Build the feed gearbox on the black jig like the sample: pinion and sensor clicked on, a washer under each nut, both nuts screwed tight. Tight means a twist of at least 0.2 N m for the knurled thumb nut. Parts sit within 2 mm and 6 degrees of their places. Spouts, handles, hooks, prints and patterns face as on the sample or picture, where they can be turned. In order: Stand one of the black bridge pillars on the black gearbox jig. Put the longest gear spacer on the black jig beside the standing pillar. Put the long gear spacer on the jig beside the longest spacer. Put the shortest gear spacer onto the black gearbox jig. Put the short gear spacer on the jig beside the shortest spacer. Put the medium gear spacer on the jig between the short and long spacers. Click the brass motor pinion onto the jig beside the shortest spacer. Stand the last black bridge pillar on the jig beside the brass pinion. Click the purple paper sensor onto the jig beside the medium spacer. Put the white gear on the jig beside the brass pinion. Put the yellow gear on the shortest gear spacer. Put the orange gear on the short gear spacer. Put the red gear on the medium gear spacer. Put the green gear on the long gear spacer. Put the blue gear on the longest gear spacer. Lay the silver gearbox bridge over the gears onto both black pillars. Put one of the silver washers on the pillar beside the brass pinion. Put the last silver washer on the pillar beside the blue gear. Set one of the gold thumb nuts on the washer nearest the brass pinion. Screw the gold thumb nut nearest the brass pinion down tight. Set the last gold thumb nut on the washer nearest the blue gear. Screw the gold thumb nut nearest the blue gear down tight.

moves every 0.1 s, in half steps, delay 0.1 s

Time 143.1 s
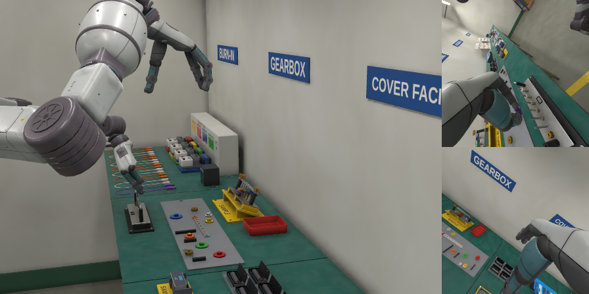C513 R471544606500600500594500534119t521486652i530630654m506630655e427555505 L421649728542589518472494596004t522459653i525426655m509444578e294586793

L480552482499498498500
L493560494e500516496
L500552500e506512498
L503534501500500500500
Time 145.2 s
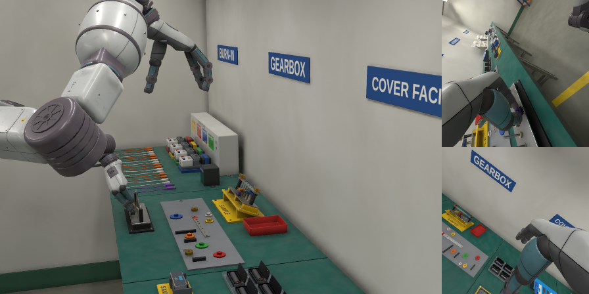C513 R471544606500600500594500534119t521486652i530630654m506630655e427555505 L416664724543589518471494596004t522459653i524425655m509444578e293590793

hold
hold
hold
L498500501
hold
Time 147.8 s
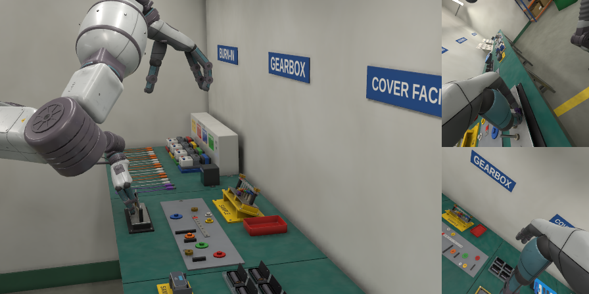C513 R471544606500600500594500534119t521486652i530630654m506630655e427555505 L417665724530595505472504596004t521459653i524426655m509444578e296592792

hold
Lt502488496i502511496m500500501
Lt503476491i504523491m500500503
Lt505463484i507535483
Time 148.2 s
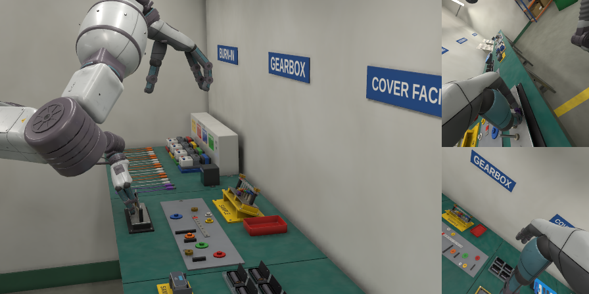C513 R471544606500600500594500534119t521486652i530630654m506630655e427555505 L417665724531595505472504596004t521459653i524426655m509444578e296592792

L500504500t506461482i508538481m500500501
L500506500t507461482m500500499
L500508500
L500512500m500500499
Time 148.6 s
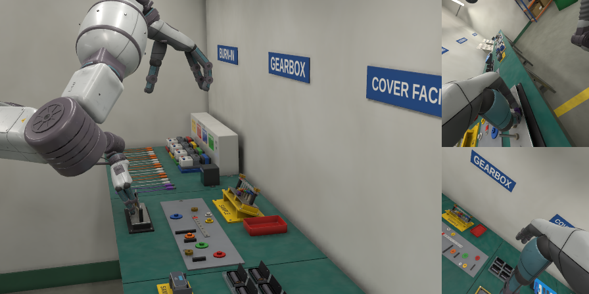C513 R471543606500600500594500534119t521486652i530630654m506630655e427555505 L417665724531595505472504596002t520457652i524426655m509444580e296592792

L499514498m500500499
L499516498
L499520498
L500524500
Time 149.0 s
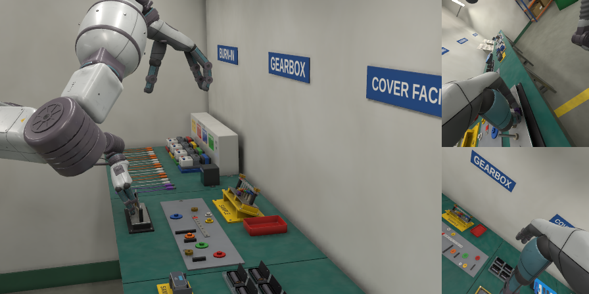C513 R471543606500600500594500534119t521486652i530630654m506630655e427555505 L417666724531595505472505596002t520458653i524427654m509444579e296592792

L500526500
L500530500
L500534500
L500538500
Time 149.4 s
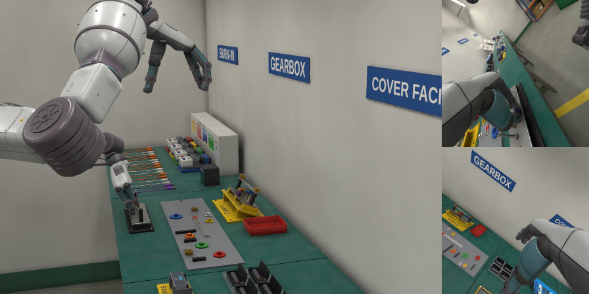C513 R471543606500600500594500534119t521486652i530630654m506630655e427555505 L417666724532595505471505596002t520458653i524427654m509444579e296593792

L500540500
R506504504 L503504501501500502500t507461483i508538481
hold
hold
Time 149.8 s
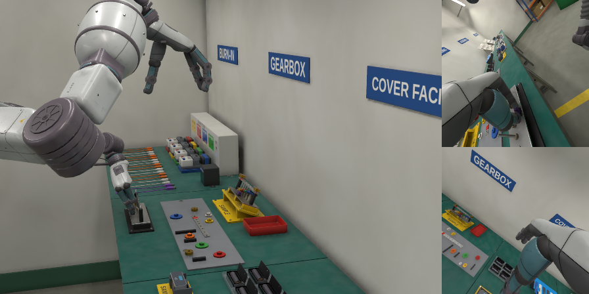C513 R471544606500600500594500534119t521486652i530630654m506630655e427555505 L417666725531595505471505596002t520458653i524427654m509444579e296593792

R499496498 L500504500
hold
hold
L499500498501502502500
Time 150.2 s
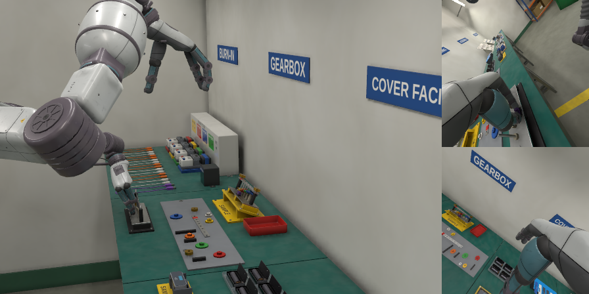C513 R471543606500600500594500534119t521486652i530630654m506630655e427555505 L417666724531595505471505596002t520458653i524427654m509444579e296593792

L499498498
L499498498
hold
hold
L499496498t503479493i504520492
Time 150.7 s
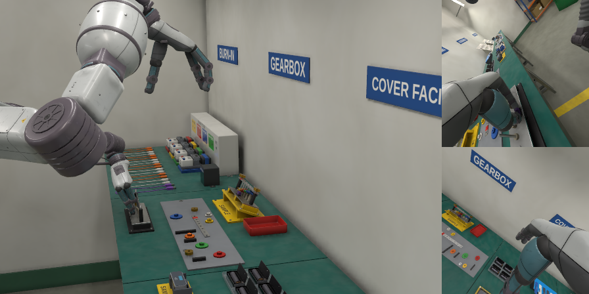C513 R471544606500600500594500534119t521486652i530630654m506630655e427555505 L417665724531595505472504596002t520458653i524427654m509444579e296593792

Lt500499500i500501500
Lt500501500i500499500
L500494500
L500486500t500499499i500500499
L500476500t500500499i499499499
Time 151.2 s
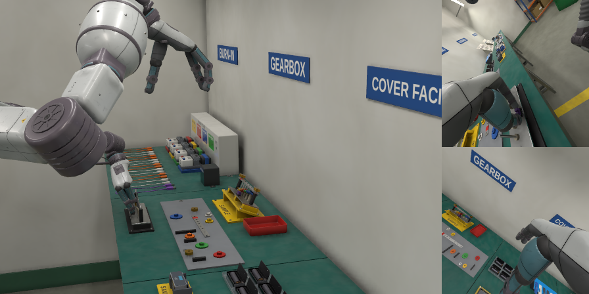C513 R471544606500600500594500534119t521486652i530630654m506630655e427555505 L417665724531595505472504596006t520461653i524425655m509444579e296593792

L500460500501500502500t500504500i499496500m500500501
L501448502500498504500m500500502
L511446502497490510500t501503501i500497501m500501509
L527454503496482517500i500498500m500501506
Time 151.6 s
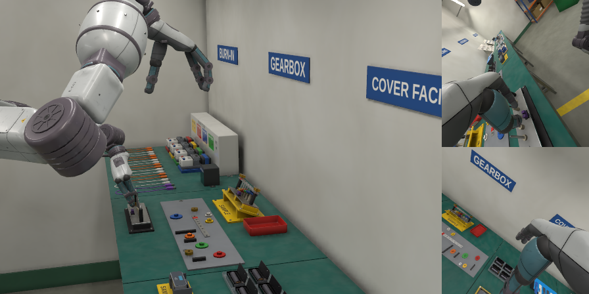C513 R471544606500600500594500534119t521486652i530630654m506630655e427555505 L417657724529595505471504596010t520463653i523422654m509445580e296590793

L542466503493478522500t501500500m500503506
L551476504490476523500m500502505
L551486504491478521500e559508492
L545492504492482518500
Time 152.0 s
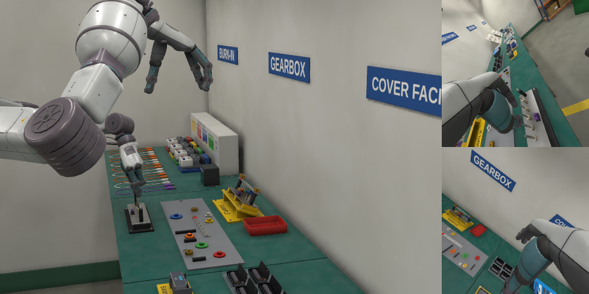C513 R471544606500600500594500534119t521486652i530630654m506630655e427555505 L425648725513599502455504589010t521464653i524420654m509448589e309592791

L533494502494488511500m500499502
L522498502496492506500
L511500502m500499502
Lm499499501
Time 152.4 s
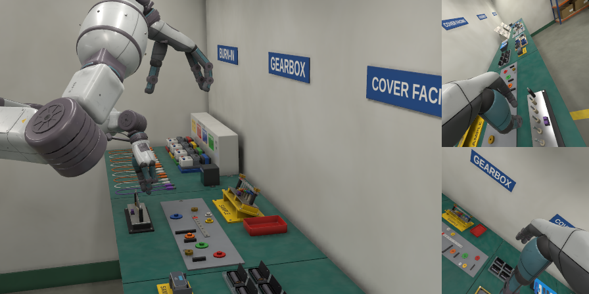C513 R471544606500600500594500534119t521486652i530630654m506630655e427555505 L431648726505600499447503585010t521464653i524420654m509447592e314593790

hold
hold
Lt500501500i499497501
Lt500512503i498485503
Lt500529503i498471502
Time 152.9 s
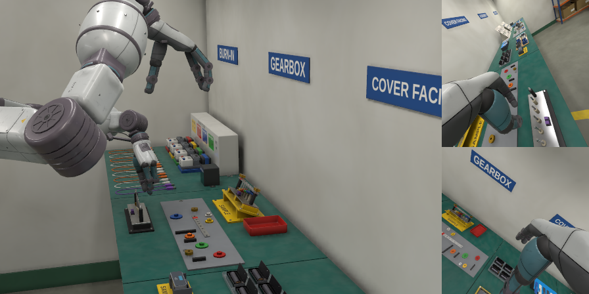C513 R471544606500600500594500534119t521486652i530630654m506630655e427555505 L432648726505600499447503585012t521465653i523418655m508446593e315593790

Lt500541499i499464499
Lt501537496i500466495
Li500479496
hold
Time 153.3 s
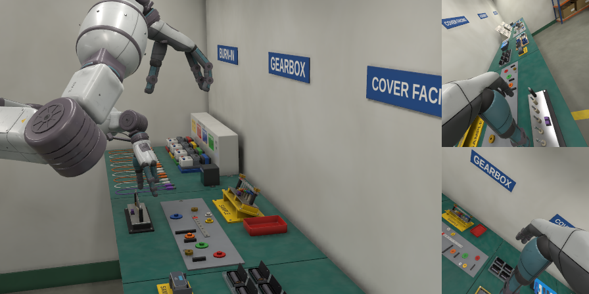C513 R471544606500600500594500534119t521486652i530630654m506630655e427555505 L432648726505600499447503585078t521509653i522376654m508446593e315593790

hold
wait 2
L503500501t500494501i500508502
L507500502500498500500t500490501i500512502
L513500501500496500500t500488501i500513501
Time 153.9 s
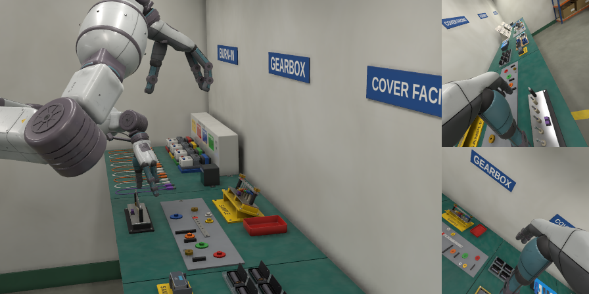C513 R471544606500600500594500534119t521486652i530630654m506630655e427555505 L432648726505600499447503585083t522512652i521372653m508446593e315593790

L517502500501494502500t500489500i500511500
L522504502499494503500t499490500i500510500
L527504503500492500500t499490500i500510500
L533506502500490500500t500491499i500511493
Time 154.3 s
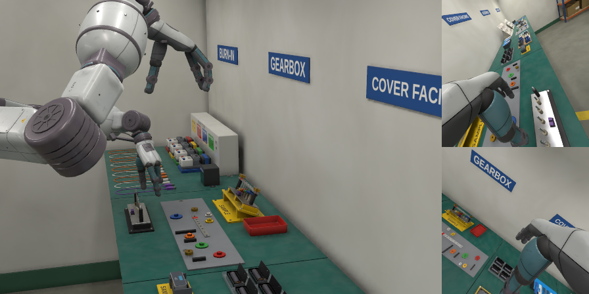C513 R471544606500600500594500534119t521486652i530630654m506630655e427555505 L436648726504600499444503583059t522497653i522389655m508446593e318594789

L537510503500488500500t500490494i501511488
L543512505498486501500t502489486i503509484
L544514502498484501500t502490483i502508487
L545516504500482500500t502494487i502508493
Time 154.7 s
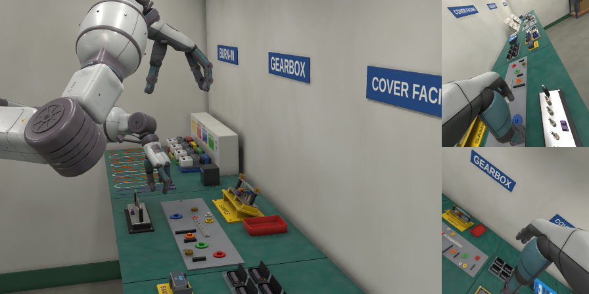C513 R471544606500600500594500534119t521486652i530630654m506630655e427555505 L444650727503600498437503578037t522483647i523405642m508446593e323596787

L545518504500482500500t501494493i502509498e528506489
L545516504500480500500t500492497i501510500e526504490
L544516502500480500500t500490499i501505500e525508488
L541516501500482500500t500492500i500504500e525510488
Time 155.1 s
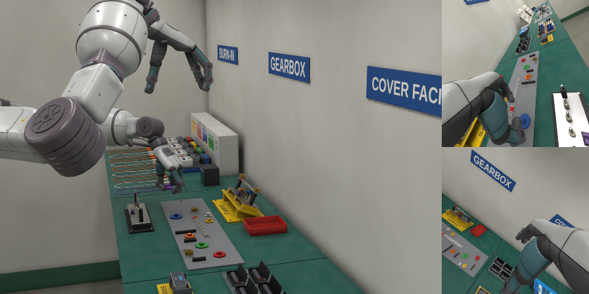C513 R471544606500600500594500534119t521486652i530630654m506630655e427555505 L454654728502600498426503567020t524472633i526418636m508446593e331599784

L542516503500482500500
L542516503500482500500t500499500
L543516505497482499500t500499500
L545516504497482499500t500498500
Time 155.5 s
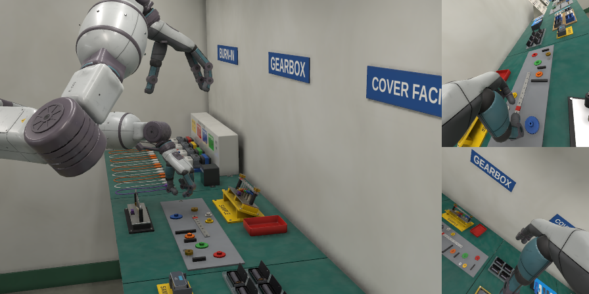C513 R471544606500600500594500534119t521486652i530630654m506630655e427555505 L462657729502600498418503557013t524466634i526420636m508446593e335601782

L545518504500482500500t500500499i500502499
L546516502500482500500t501497498i501505498m501500498
R500500500 L544514502500482500500t500501500i500501500m500499500
L542512503500484500500t500497499i500502499m500500499
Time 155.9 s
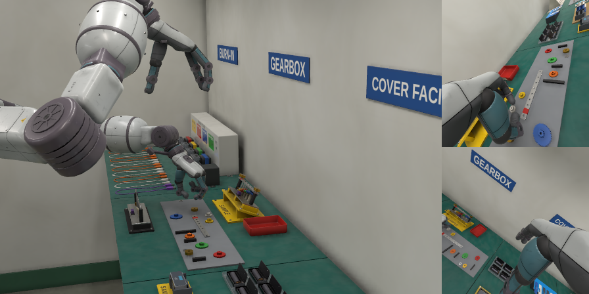C513 R471544606500600500594500534119t521486652i530630654m506630655e427555505 L473661730502600496411503545009t524464632i526423634m509446592e344604777

L538512505499486498500t500499501i500497501m500500501
L533510502499490498500m500500501e523500487
L529506502500492500500
L524502501500492500500
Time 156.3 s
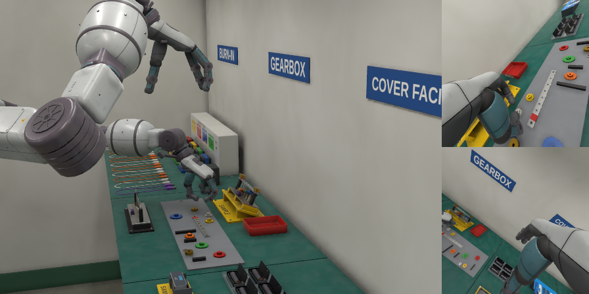C513 R471544606500600500594500534119t521486652i530630654m506630655e427555505 L481663730502600495407503537009t524463633i526421635m508446592e348605775

L518502502
L513500501501496497500
L511498500
L504500500500498500500
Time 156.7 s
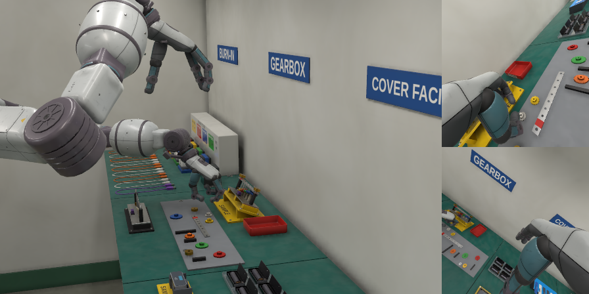C513 R471544606500600500594500534119t521486652i530630654m506630655e426555505 L485663731502600496406504533010t524463633i526420635m508446593e351605773

hold
hold
hold
L500510500
L500520500
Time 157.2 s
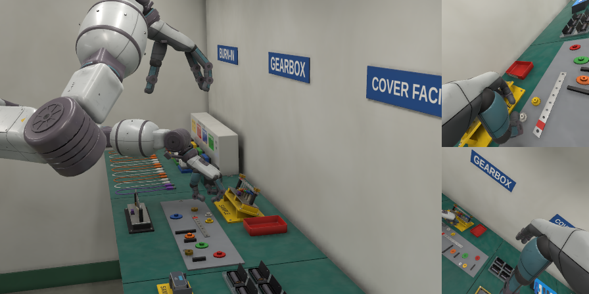C513 R471544606500600500594500534119t521486652i530630654m506630655e426555505 L486663731502600496405504532010t524463633i526420635m508446593e351605772

L500534500
L501542502
L500542500
L502536499
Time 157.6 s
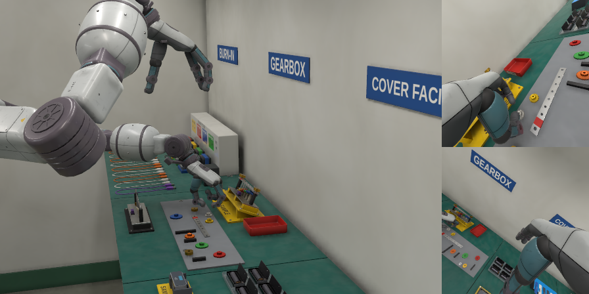C513 R471544606500600500594500534119t521486652i530630654m506630655e426555505 L486670731502600496405504532010t524463633i526420635m508446593e351608771

L502524499
L499516498
L500508500
hold
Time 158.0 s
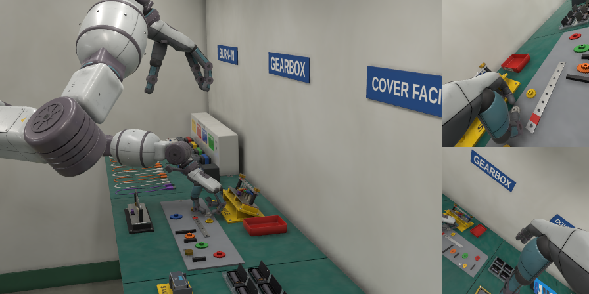C513 R471544606500600500594500534119t521486652i530630654m506630655e426555505 L486676731502600496405504532010t524463633i526420635m508446593e352610770

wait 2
Lt500497500i500503500
Lt500495500i500505500
Li500505500
Li501505500
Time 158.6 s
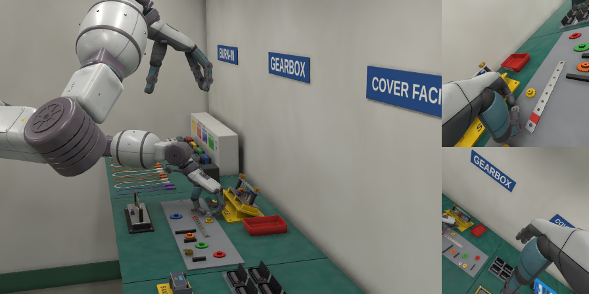C513 R471544606500600500594500534119t521486652i530630654m506630655e426555505 L486676731502600496405504532006t524460633i526423635m508446593e352610769

Lt500498500i501505500
Lt500498500i501505500
Lt500501500i500501500
Lt500498498i500502498m500500499
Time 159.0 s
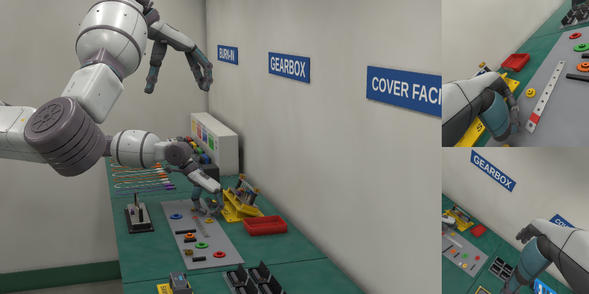C513 R471544606500600500594500534119t521486652i530630654m506630655e426555505 L486676731502600496405504532000t524458634i527428636m508446593e352610769

Lt501495497i501505497m500501496
Lt501492496i501507496
L500496500t501494497i501506497m500500496
L498488501t501492497i501507497m500500496
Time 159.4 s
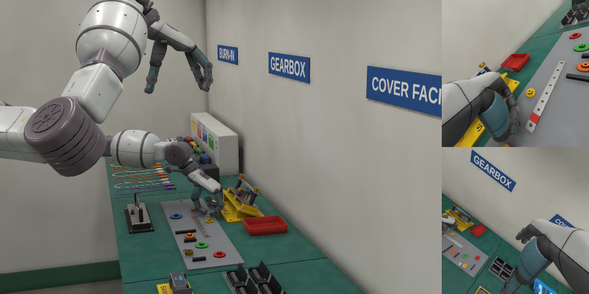C513 R471544606500600500594500534119t521486652i530630654m506630655e426555505 L486676731502600496405504532000t524457632i527429635m508446589e352610769

L492478501t501495498i501505498m500500496
L484468502500498500500t500497499i500503499m500500496
L466462507500494500500m500500496e468480529
L444462511500492500500m500500496e449476541
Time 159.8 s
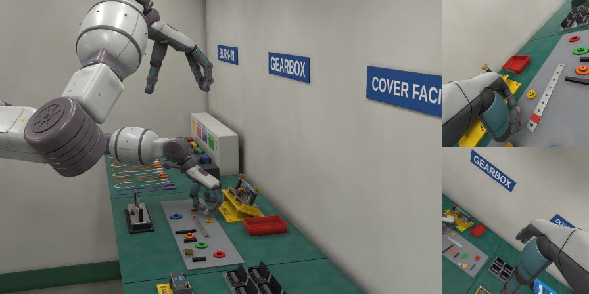C513 R471544606500600500594500534119t521486652i530630654m506630655e426555505 L484672731502600496405504531000t525457633i527429635m508446585e350609771

L425464516500490500500m500499497
L410464517500488500500t501496498i501504498
L402468518500486500500t501495498i501505498m500499498
L400472519498486501500t500494497i501506497m500499498
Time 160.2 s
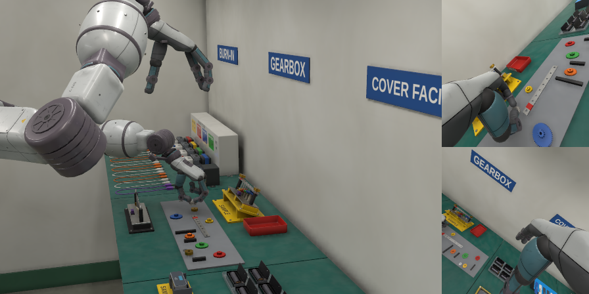C513 R471544606500600500594500534119t521486652i530630654m506630655e427555505 L469664734503600496403504524000t524457633i527429635m508445580e335604781

L398474520499486503500t500493497
L396476520499486503500i501507496e404460535
L396482519499486503500t501492497e403456531
L396482520498486501500i501508496
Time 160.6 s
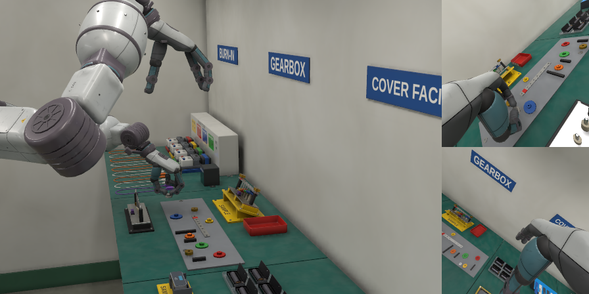C513 R471544606500600500594500534119t521486652i530630654m506630655e427555505 L447658738504600496401504513000t524457633i527429635m508444579e314598789

L402488518499488503500
L414490516501490502500
L434494512501492502500
L454498509i501507497
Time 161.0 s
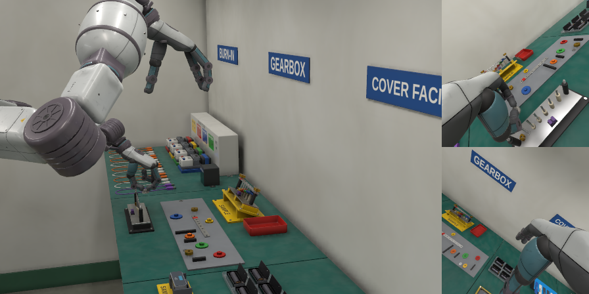C513 R471544606500600500594500534119t521486652i530630654m506630655e427555505 L426654741504600497400504504000t524457633i527430635m508444578e295589793

L474502506498498501500t501493497i501506497
L491504504t501496498i501504498
hold
L502502499501500502500t500496498m500500501
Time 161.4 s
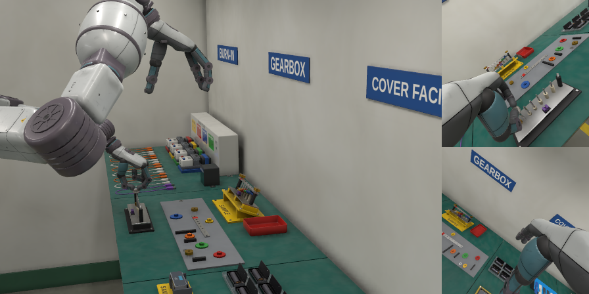C513 R471544606500600500594500534119t521486652i530630654m506630655e427555505 L419654742504600496400504502000t524457633i527429636m508444578e288585794

hold
hold
hold
L500502500
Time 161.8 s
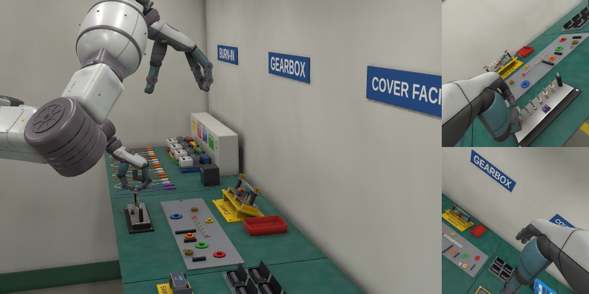C513 R471544606500600500594500534119t521486652i530630654m506630655e427555505 L419655742503600497400503501000t524457633i527429636m508444579e289585794

L502504499
L502506499
L502506499
hold
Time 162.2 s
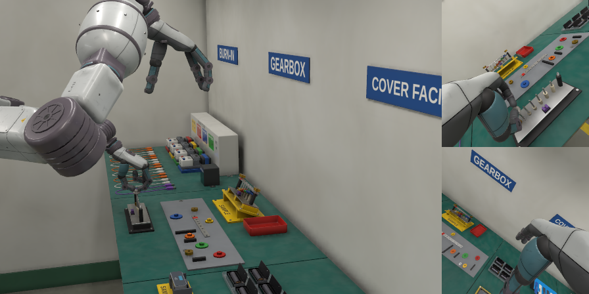C513 R471544606500600500594500534119t521486652i530630654m506630655e427555505 L420655742503600497400503502000t524457633i527429636m508444579e289585793

L500504500
L500504500
L500506500
L500506500
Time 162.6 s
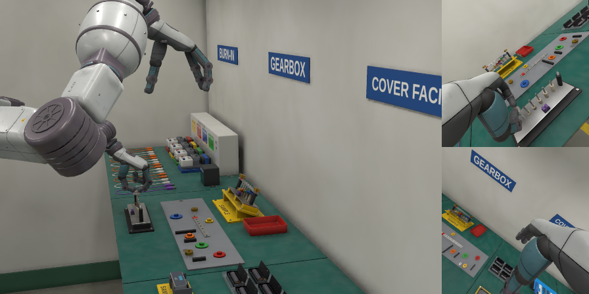C513 R471544606500600500594500534119t521486652i530630654m506630655e427555505 L420656742503600497400504502000t524457633i527429636m508444579e289586793

L500508500
L500508500
L500510500
L500510500
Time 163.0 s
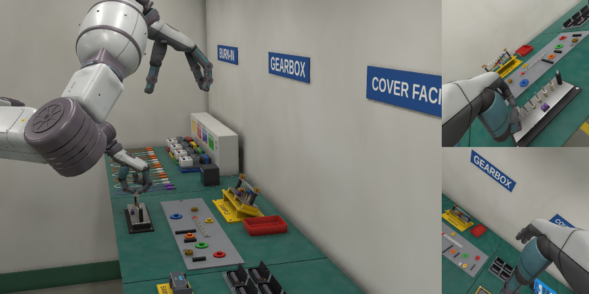C513 R471544606500600500594500534119t521486652i530630654m506630655e427555505 L420658742503600497400503502000t524457633i527429635m508444579e289586793

L500512500
L501512502
L501512502
L500510500
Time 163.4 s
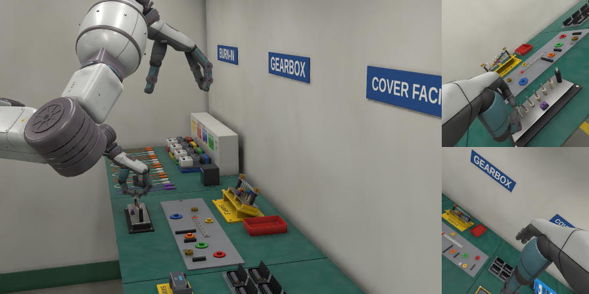C513 R471544606500600500594500534119t521486652i530630654m506630655e427555505 L420660742503600497400504502000t524457633i527430635m508444579e289587793

L500512500
L500512500
L500512500
L502512499
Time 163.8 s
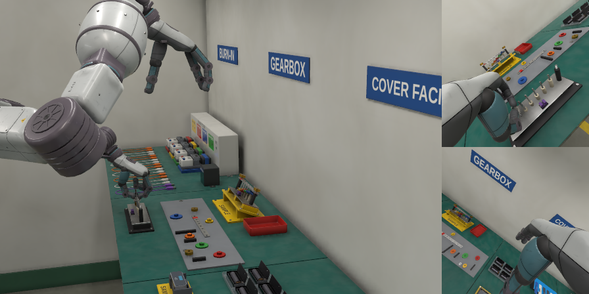C513 R471544606500600500594500534119t521486652i530630654m506630655e427555505 L419663742503600497400503502000t524457633i527430635m508444579e289589793

L502512499
L500512500
L500512500
L500510500
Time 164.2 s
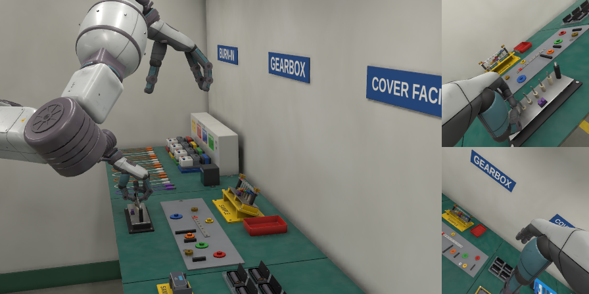C513 R471544606500600500594500534119t521486652i530630654m506630655e427555505 L419665742503600497400503502000t524457633i527430635m508444579e290589792

L500510500
L500512500
L500512500
L501510502
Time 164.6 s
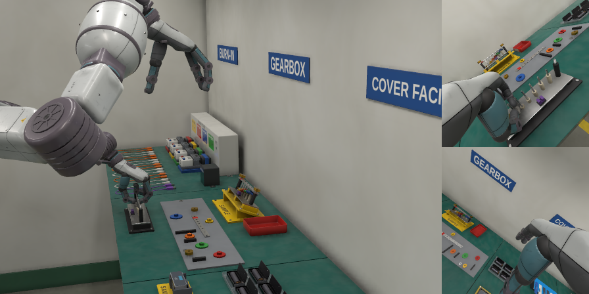C513 R471544606500600500594500534119t521486652i530630654m506630655e427555505 L419668742503600497400503502000t524457633i527430635m508444579e290591792

L501508502e503496501
L500506500
L500500500t501494498
hold
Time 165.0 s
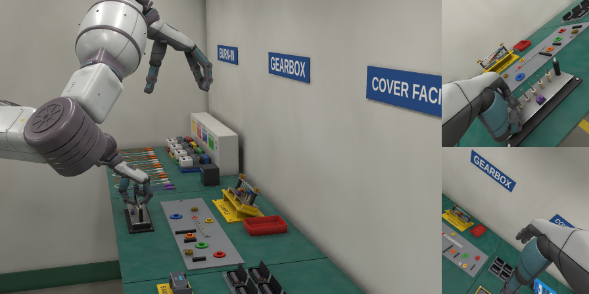C513 R471544606500600500594500534119t521486652i530630654m506630655e427555505 L419669742504600497400504502000t524457633i527430635m508444579e290590792

Lm500500499
hold
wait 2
Lt501497499i500503499
L500498500t500499500i500501500
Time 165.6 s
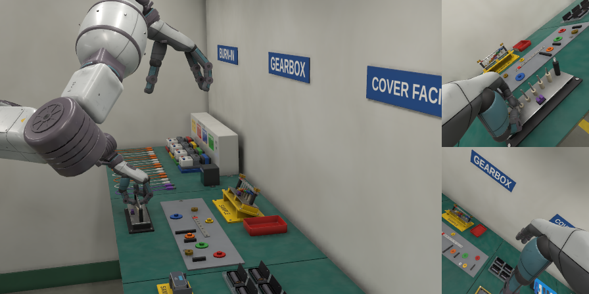C513 R471544606500600500594500534119t521486652i530630654m506630655e427555505 L419669742503600497400503502000t524457633i527429635m508444578e290590792

Lt500501500i500499500
L500496500
L500490500t500502500i500498500
L500480500t500504500i499495500m500501506
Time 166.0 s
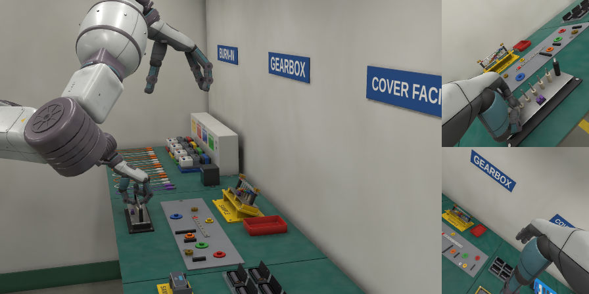C513 R471544606500600500594500534119t521486652i530630654m506630655e427555505 L419668742503600497400503502000t524457633i527429635m508444578e290590792

L500462500t500507500i499492500m500502509
L502446499t500504500m500501510
L506442498498502501500m500500507
L513452495498506501500m500499505
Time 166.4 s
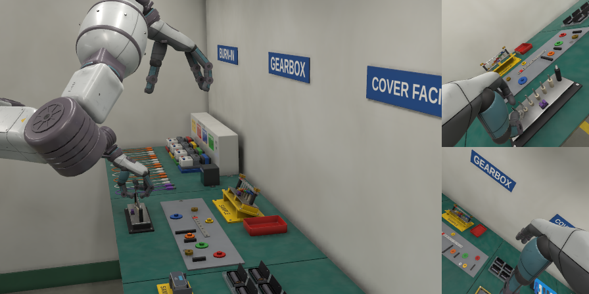C513 R471544606500600500594500534119t521486652i530630654m506630655e427555505 L420660742504600497400504502009t524463633i526421635m508446587e289587793

L533472485500512500500
L557488476500518500500m500500502
L580502467500524500500
L593510464500530500500
